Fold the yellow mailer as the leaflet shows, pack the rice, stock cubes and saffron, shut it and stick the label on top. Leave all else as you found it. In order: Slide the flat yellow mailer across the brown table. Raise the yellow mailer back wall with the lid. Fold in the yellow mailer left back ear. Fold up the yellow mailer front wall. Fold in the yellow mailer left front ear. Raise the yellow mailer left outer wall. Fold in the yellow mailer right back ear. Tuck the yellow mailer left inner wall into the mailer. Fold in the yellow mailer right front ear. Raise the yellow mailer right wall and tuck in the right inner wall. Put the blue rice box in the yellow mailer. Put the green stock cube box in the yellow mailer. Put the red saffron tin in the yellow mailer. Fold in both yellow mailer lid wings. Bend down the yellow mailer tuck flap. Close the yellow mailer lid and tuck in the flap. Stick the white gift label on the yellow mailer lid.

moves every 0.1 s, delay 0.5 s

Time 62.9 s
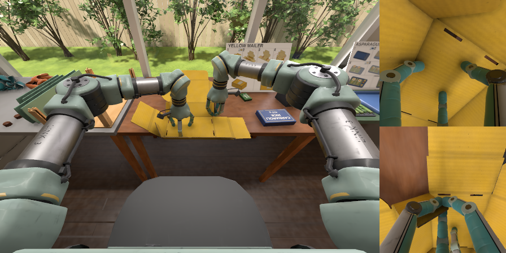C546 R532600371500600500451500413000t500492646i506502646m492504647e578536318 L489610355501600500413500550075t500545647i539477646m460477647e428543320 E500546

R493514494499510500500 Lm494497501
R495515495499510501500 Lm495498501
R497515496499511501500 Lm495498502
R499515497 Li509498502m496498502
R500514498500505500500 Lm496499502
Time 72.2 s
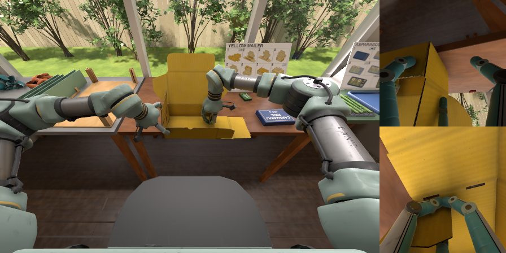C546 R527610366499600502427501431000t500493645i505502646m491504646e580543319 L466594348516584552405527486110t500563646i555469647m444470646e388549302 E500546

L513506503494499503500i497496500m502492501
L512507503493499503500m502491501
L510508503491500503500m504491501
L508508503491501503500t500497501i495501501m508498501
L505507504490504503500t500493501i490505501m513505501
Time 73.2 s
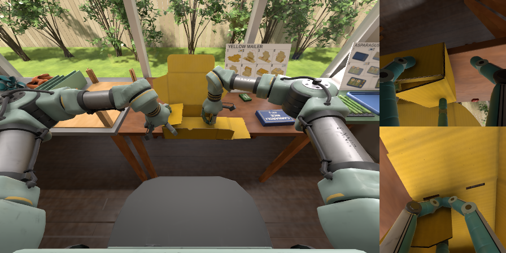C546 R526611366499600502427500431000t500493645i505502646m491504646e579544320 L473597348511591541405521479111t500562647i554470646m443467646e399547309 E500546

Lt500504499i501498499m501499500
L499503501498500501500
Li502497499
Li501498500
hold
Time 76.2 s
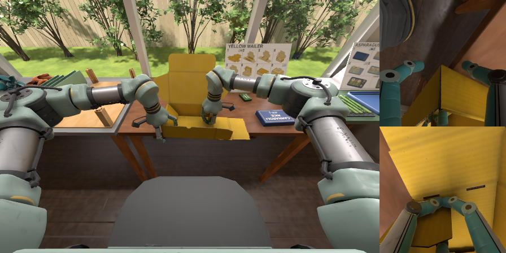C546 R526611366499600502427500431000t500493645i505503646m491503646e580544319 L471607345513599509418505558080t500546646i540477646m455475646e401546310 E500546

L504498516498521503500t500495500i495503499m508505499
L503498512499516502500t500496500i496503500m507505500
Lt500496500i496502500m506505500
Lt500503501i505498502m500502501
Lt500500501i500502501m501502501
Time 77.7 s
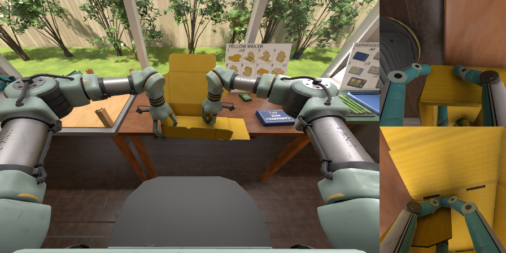C546 R526611366499600502427501431000t500493645i505502646m491503646e580544319 L471606350507600500451504587044t500530645i528483646m477486644e408541314 E500546

L503496501t500478490i475505488m527516484
L503496500t500478489i481497494m528520482
L502496500t500478489i482496495m528521481
Lt500479489i481496494m528522481
L503497500t500479489i480497492m526521481
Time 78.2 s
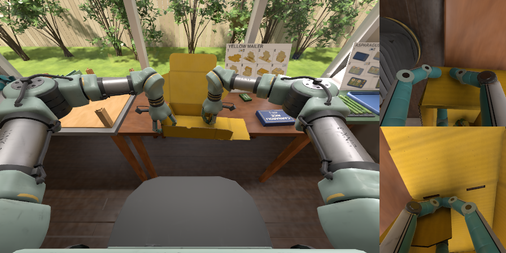C546 R527611366499600502427501431000t500493645i505502646m491503646e580544319 L470606350507600500451504587023t500521642i512503637m480486643e408541313 E500546

L503497500t500482491i480500491m519516486
Li479500490m520517485
L502496501t501482490i478500490m521518484
Lt501480488i477500488m523520481
L502497501
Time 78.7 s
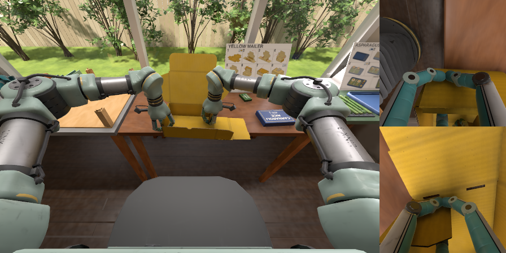C546 R527611366499600502427501431000t500493645i505502645m491503646e580544319 L470606350507600500451504587006t500512640i507501638m490492640e407540313 E500546

Lt501480487i476500486m524521479
hold
Li476500486m525522478
hold
Li475499486m525523477
hold
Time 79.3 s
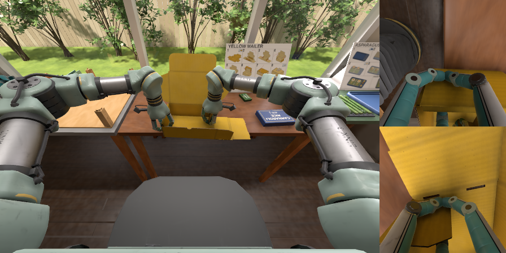C546 R526611366499600502427501431000t500493645i505502645m491503646e580544319 L469606350507600500451504587004t500510642i506501641m489492643e407540313 E500546

L503499500
L503503500i475497485m525524475
L503505500t500490494i487500493m515512490
Lt500500501i499500500m501500500
Lt500501500i501499500m499499500
Lt500502500i502498501m498499500
Lt500503499i503498500m497499500
Lt500508501i510492503m493497501
Lt500513503i514488504m491496502
Lt500514504i516486505m494497502
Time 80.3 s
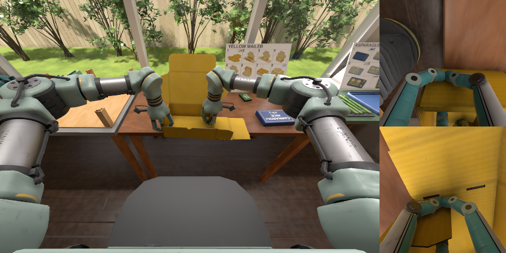C546 R526611366499600502427501431000t500493645i505502645m491503646e580544319 L469606350507600500451503587006t500511643i507501641m488491644e406540313 E500546

Lt500509503i508492503m497499502
Lt500502501i502497502m499500501
hold
hold
Lt500499500
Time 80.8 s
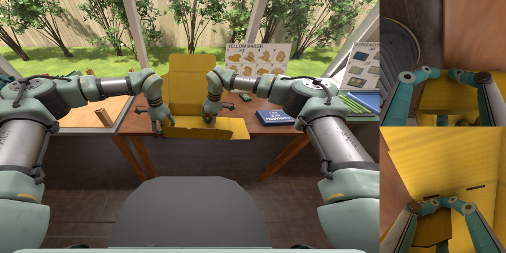C546 R526611366499600502427501431000t500493645i505502645m491503646e579544319 L469607350507600500451504587032t500524645i520490645m479487645e406541313 E500546

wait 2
L500482508
L500464515500500501500t500496500i496502500m503502500
L502443518500502506500t500495500m504503500
L504437516500504511500t500495500i495503500
L506451512500505512500t500495500i495503500m504502500
L506472510t500495500i495503500m504502500
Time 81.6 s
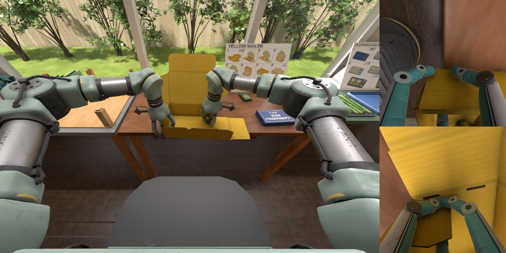C546 R526611366499600502427501431000t500493645i505502645m491503646e580544319 L469607350507600500451504587035t500526647i522487647m478487646e406541313 E500546

L506491509500501505500t500495500i495503500m504502500
L505498509t500495500i495503500m504502500
L506500509501500502500t500495500i495503500m504502500
L506501509500500502500t500495500i495503500m504503500
L505506506t500495500i495503500m504503500
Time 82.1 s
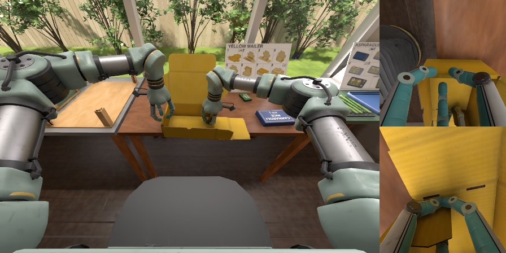C546 R526611366499600502427501431000t500493645i505502645m491503646e579544319 L470587356498600500454499589023t500519647i517490647m482490646e416525314 E500546

L503512504t500495500i495503500m504503500
L501517501t500495500i495503499m505502500
L500518501t500495500m505502500
L500516500i497502499m505503500
L500517500t500495497i493505496m507504496
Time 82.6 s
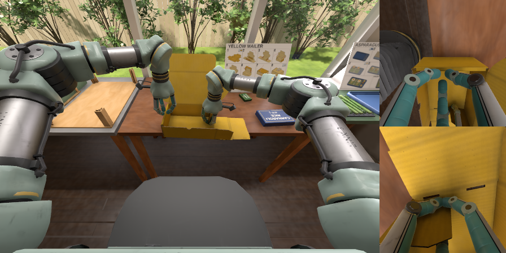C546 R526611366499600502427501431000t500493645i505502645m491503646e579544319 L472586359494600501455497589010t500512647i510494647m488493647e421524315 E500546

L500517500t500484490i479513485m521512485
Lt500474482i468520472m531518472
Lt500471479i466521467m533519467
Lt500472480m533519468
Li467521468
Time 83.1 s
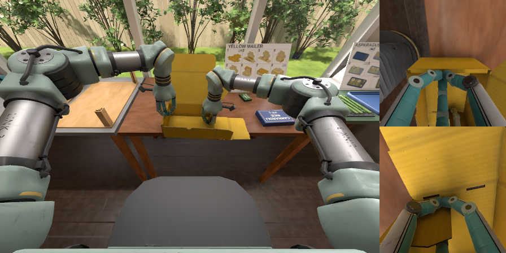C546 R526611366499600502427501431000t500493645i505502645m491503646e579544319 L472590361494600501455496589000t500507647i506495647m492495648e422527317 E500546

hold
R502515498t500521486i473485477m531484477 L500510499t500478484i471518474m528516474
R502508498t500525482i469482470m535482470 L500501499499499500500t500498495i492506491m509505490
R502505498t500522484i472484474m532483474 L503493500499497500500t500519501i519491501m483490500
R502504498t500510493i486492488m519491488 L507487500500494499500t500531502i527485502m473484501
Rt500495500i504502499m501501498 L513483500500491498500i527485503
Rt500490502i510506502m494505501 L518487499500490498500t500517500
Rt500489502i509506502m494506501 L522494500500489499500t500506500
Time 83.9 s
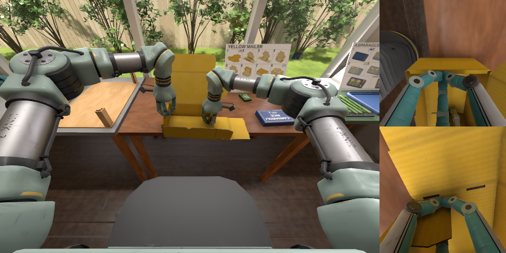C546 R526611367499600502427501431000t500493645i504502645m491503646e579544320 L472591361493600501455496589000t500505645i504496645m494497646e422527317 E500546

Rt500489503i508505502m494507502 L523499501500489499500
R501492496t500490503i508505502m494507502 L524503502501489499500
R501471491t500491503i507504503m494506503 L523505502501489498500
R501449488t500483502i513508502m488509502 L521509501501489498500
R500432487500499500500t500483500i515509500m486508500 L518513500500489498500
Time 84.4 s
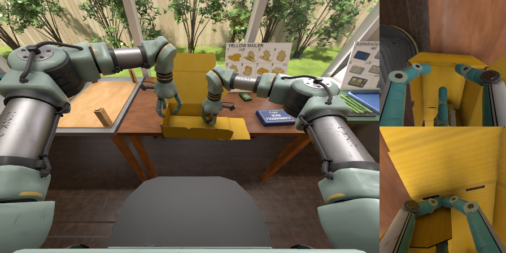C546 R526611365500600501427500431005t500489644i508505645m489504645e579543318 L476587360495600500446497584057t500536646i531482647m468482647e425525316 E500546

R504433481500498500500t500485499i515509499m485507499 L513516499500489498500
R511442472499496500500t500492499m490504499 L509520499501489498500
R522458461499495500500m495502500e533477482 L505522499501489499500
R532475451499494500500e545489478 L503523499501489499500
R539490445500494500500 L501523499500489499500
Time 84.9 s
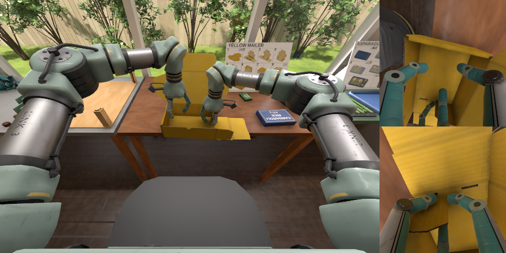C546 R527602362500600500428500431034t500473648i520512647m479514647e581535316 L486589360496600500434498575060t500538647i533481647m467481647e432528317 E500546

R543501444500494500500 L500523499500489498500
R545510446500494500500 L499525499500490498500
R546520450499494499500 L499527499501493499500
R539522461499495499500 L499526499501496499500
R525516476 L499523499
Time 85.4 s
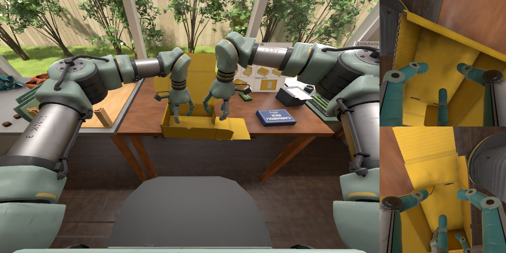C546 R534583349500600500432500427060t500462647i533519646m467519647e595525309 L489597361498600500423499564060t500538647i533481647m467481647e433534319 E500546

R510507489 L499520499500499500500
L498517499
L498515499
hold
hold
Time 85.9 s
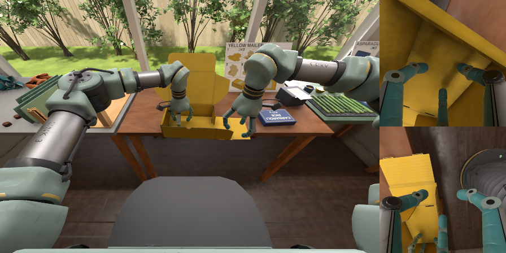C546 R551588330500600501438501422060t500462647i533519646m467519647e614530297 L489608361500600500417500555060t500538647i533481647m467481647e431542320 E500546

Li499500501m500500501
hold
Lt500498500i497501501m502502501
Lt500494499i493504499m507504499
Lt500492498i490505498m510506498
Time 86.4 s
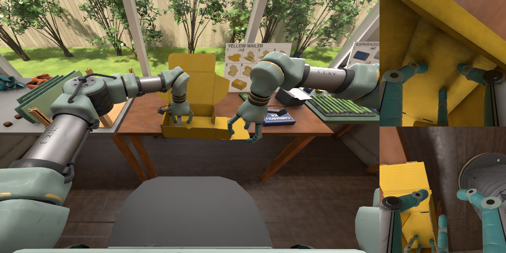C546 R553589329500600500438501421060t500462647i533519646m467519647e615530297 L489610362500600501416500554060t500538646i533481646m467481646e432544321 E500546

hold
R499498501
Lt500496500i497502500m502502500
Lt500499501i501500502m498500502
Lt500500501i503499502m497499502
Lm496498502
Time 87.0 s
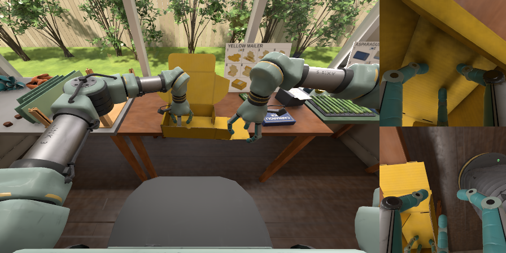C546 R553589329500600500438500421060t500462647i533519646m467519647e615530297 L489611362500600501416499554053t500536645i530483645m471483645e432544321 E500546

Lt500501501i504498502m495497502
R500502500t500498500i502501500m498501500 Li505497502m494497502
R503514501
R506528503t500496500i504502500m496502500 Lm494496502
R508539504t500496500i504502500m496502500 Lt500502501i506497502
R507541507 Li506497503
R505530516504500500500t500496500i504502500m496502500
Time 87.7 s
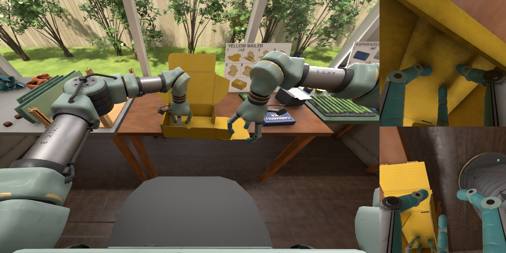C546 R553589329500600500438500421060t500462647i533519646m467519647e615530297 L489611362499600501416498554047t500535645i526485644m475486644e432544321 E500546

R503516527507500500500t500496500i504502500m496502500 Lt500502502
R499505536507500500500t500495500i505503500m495503500 Lm493496503
R494501539
R487500538t500495500i504503500m494503500
R481500535m494502500
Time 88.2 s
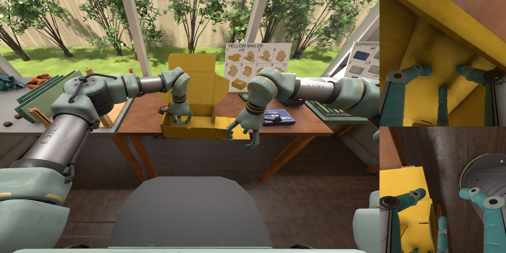C546 R555602331500600500438501421071t500456647i538522646m462522647e616538298 L489611362499600501416498554047t500535645i526485644m475486644e432544321 E500546

R474499528t500495500i505503500m492503499
R468499521m493502499
R464500512501500500500t500495500i505503500m490504499
R462502503
R463503493t500494500i505502500m491504499
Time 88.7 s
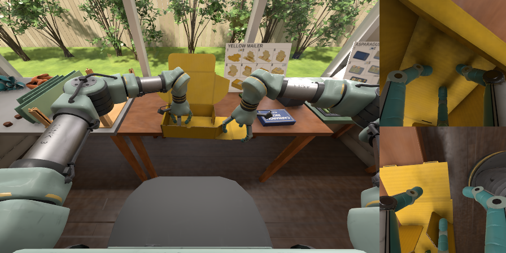C546 R553604346500600506438505421085t500449647i543525646m457526647e610539303 L489611362499600502416498554047t500535645i526485644m474485644e432543321 E500546

R465504484t500496500m494503500
R470505475t500495500i505503500m493504500
R476505471i503502500m495504500
R485504476m498503500
Rt500499500m500502500
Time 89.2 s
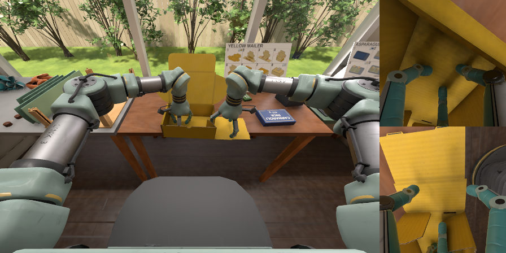C546 R539604351500600507438506422101t500443647i549529646m447530646e599540310 L489611362499600501416498554047t500535645i526485644m474485644e432543321 E500546

Rm502501500
Rm503502500
Rm504502500
R499500499m505502500
Rm505502500
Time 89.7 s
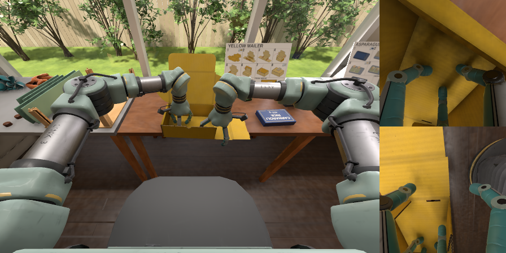C546 R531606342500600508438506422111t500438647i553531646m440532646e595541312 L489611362499600502416498554047t500535645i526485644m474485644e432543321 E500546

R501499501t500497500i503502500m503504500
R511495513499499499500
R524489525497499499500t500496500i504502500m500505500
R540483530t500496500i503502500m499505501
R548480525497500500500m497503501
R547484511498505502500t500496500i504502500m496501500
R541489498498509504500m497498500
R535493490498513506500t500495500i505503500m495500500
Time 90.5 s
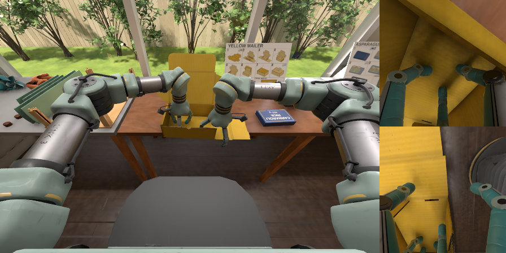C546 R532606343500600507438505422113t500436647i556532647m444534646e596540312 L489611362499600502416498554047t500535645i526485644m474485644e432543321 E500546

R530495488499514506500m496500500
R521497491499511504500
hold
hold
hold
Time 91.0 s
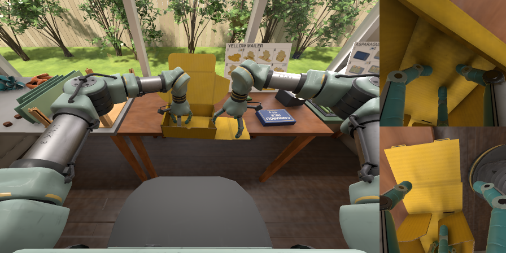C546 R549600350498600503434501425123t500430647i560535647m440536647e607538305 L489611362499600502416498554047t500535645i526485644m474485644e432543321 E500546

hold
R505502485502507504500t500497500i502501500m498502500
R510505471504514508500i503502500m497502500
R515509458505519511500t500495500i504502500m496503500
R515512456506520513500t500497500m498501500
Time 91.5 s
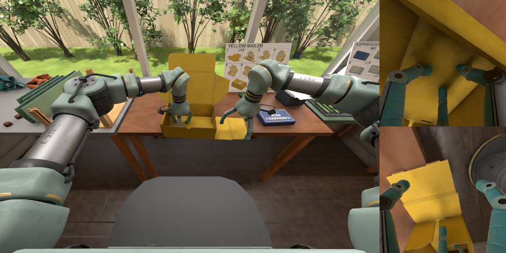C546 R555599347494600502426497433130t500427647i563537647m437536647e613539301 L489611362499600502416498554047t500535645i526485644m474485644e432543321 E500546

R514519459508519514500t500496500i504502500m496502500
R512526462510517516500i502501500m498501500
R511531466512515516500t500497500i503502500m497502500
R509533468513514517500i501501500m499501500
R507535471513514517500
